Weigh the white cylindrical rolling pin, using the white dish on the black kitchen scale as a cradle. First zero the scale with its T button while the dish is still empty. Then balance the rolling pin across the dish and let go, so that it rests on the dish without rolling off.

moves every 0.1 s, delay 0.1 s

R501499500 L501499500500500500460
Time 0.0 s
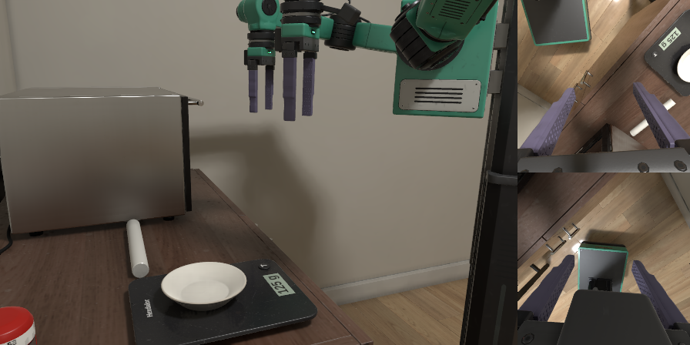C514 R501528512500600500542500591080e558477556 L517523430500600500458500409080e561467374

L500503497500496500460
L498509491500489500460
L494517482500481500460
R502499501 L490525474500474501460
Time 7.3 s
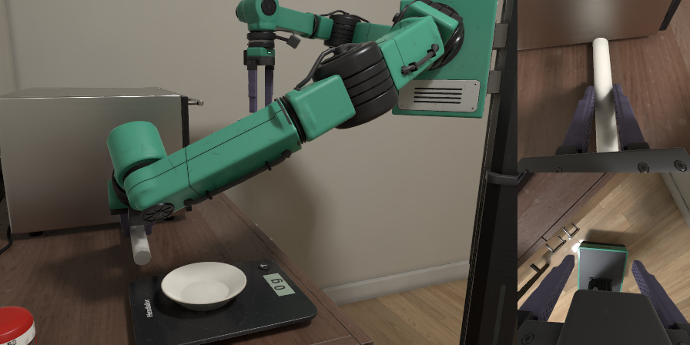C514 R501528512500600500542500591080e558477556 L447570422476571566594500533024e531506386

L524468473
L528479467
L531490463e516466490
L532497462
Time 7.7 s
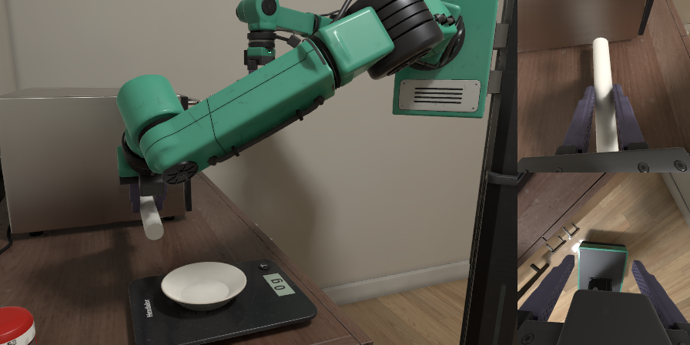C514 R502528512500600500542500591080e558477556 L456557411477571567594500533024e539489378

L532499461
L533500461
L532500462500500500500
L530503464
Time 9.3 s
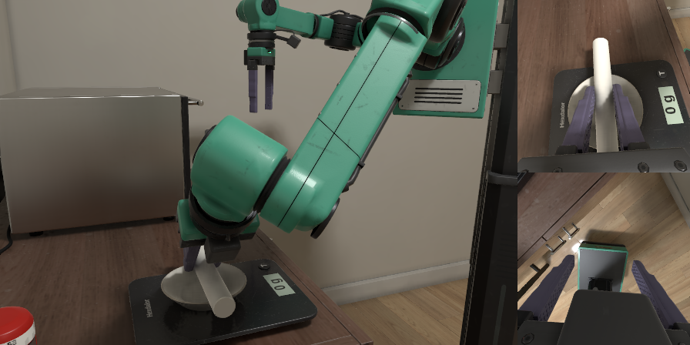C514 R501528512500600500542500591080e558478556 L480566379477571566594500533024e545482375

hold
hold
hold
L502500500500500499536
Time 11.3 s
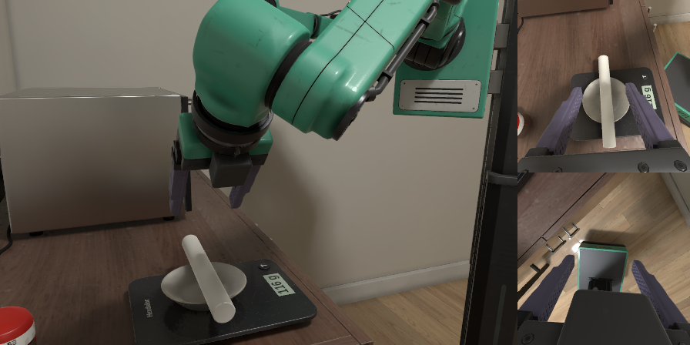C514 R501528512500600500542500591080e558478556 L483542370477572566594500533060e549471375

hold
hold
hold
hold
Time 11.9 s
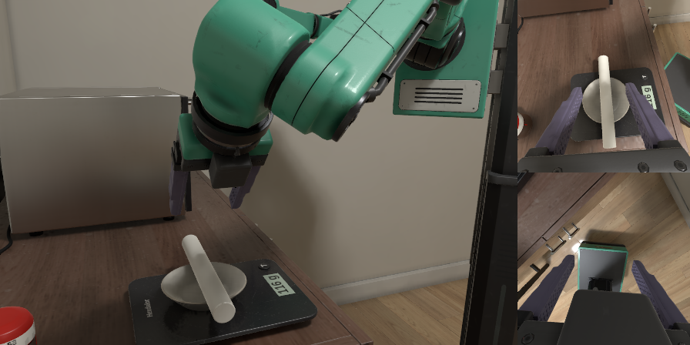C514 R501528512500600500542500591080e558478556 L483542370477571566594500533060e549471375

done
